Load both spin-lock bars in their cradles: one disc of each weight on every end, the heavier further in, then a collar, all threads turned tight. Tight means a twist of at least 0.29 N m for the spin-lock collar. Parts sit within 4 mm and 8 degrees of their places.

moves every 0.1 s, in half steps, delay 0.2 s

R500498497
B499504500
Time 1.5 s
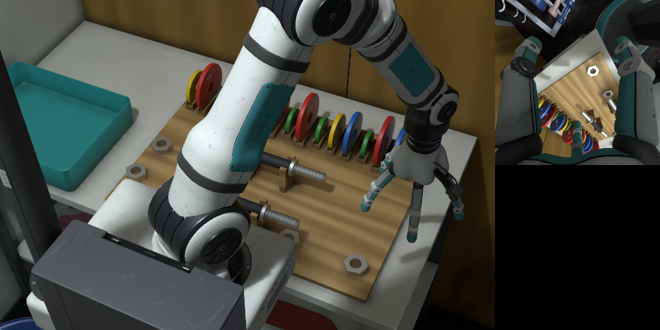C547 R568771481500600500411500545158t500410647i585472647m553573647r447573647l415472647e513631444

B498514500
R496498499 B496528500
B495540500
B494548500
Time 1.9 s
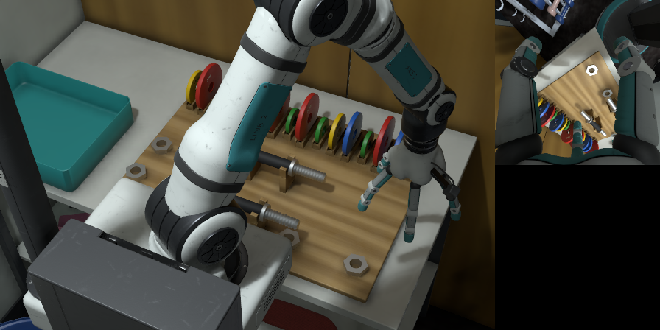C547 R567771481499600500411500545158t500410647i585472647m553573647r447573647l415472647e510631445

B493550500
B493548500
B494542500
B496532500
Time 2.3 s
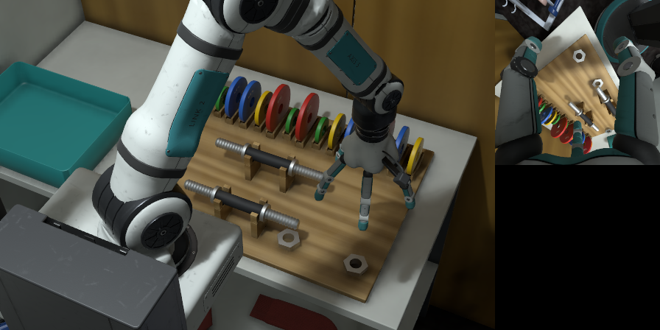C547 R544771489500600500411500545158t500410647i585472647m553573647r447573647l415472647e492631451

B498519500
hold
hold
hold
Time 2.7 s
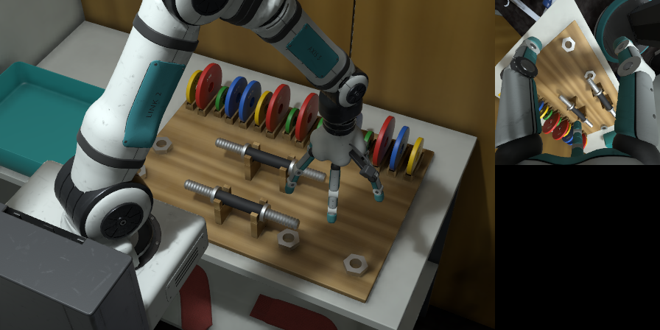C547 R533771493500600500411500545158t500410647i585472647m553573647r447573647l415472647e478631456

hold
hold
hold
hold
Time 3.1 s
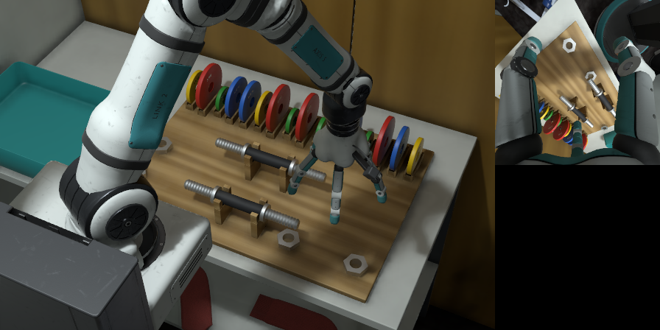C547 R534771493500600500411500545158t500410647i585472647m553573647r447573647l415472647e478631456

hold
hold
hold
Re495504496
R498496499e489508494
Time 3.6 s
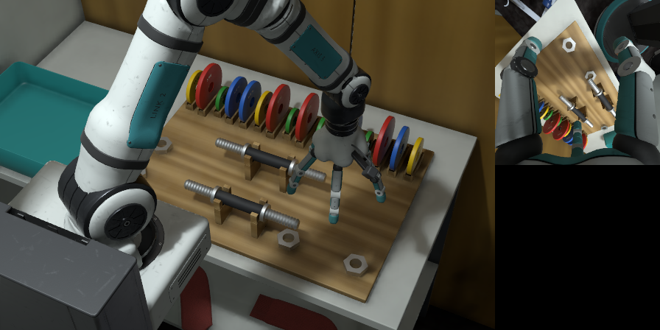C547 R534771493500600500411500545158t500410647i585472647m553573647r447573647l415472647e478631456

Re486512491
Re485516490
Re482520488
Re480522486
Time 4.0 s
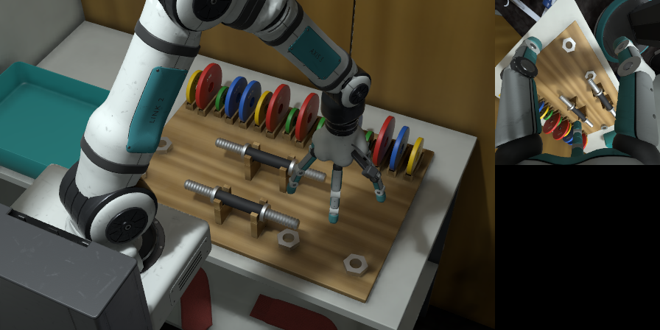C547 R534771493500600500411500545158t500410647i585472647m553573647r447573647l415472647e477633455

Re479524485
Re479528485
Re479530485
Re479530485
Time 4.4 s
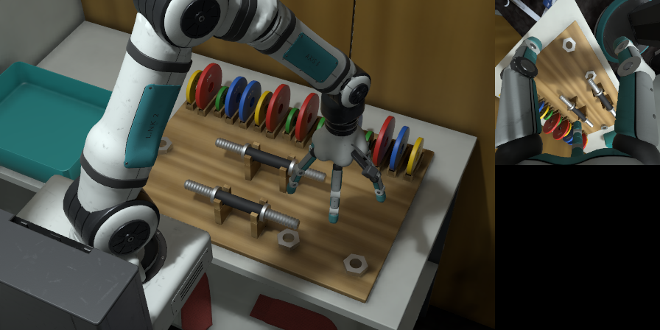C547 R534771493500600500411500545158t500410647i585472647m553573647r447573647l415472647e472638452

Re479530485
Re480532486
Re482530488
R500500497e485526490
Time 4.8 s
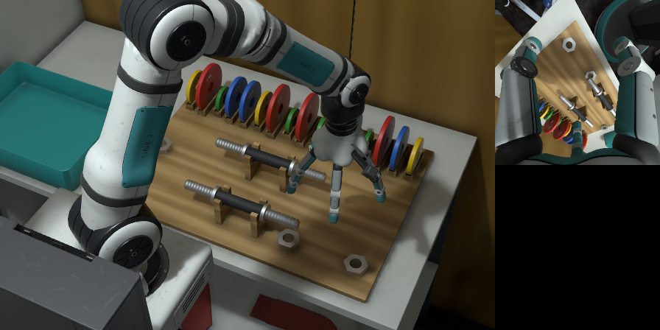C547 R534771493500600500411500545158t500410647i585472647m553573647r447573647l415472647e468644449

Re488522493
Re491520492
hold
Re495510496
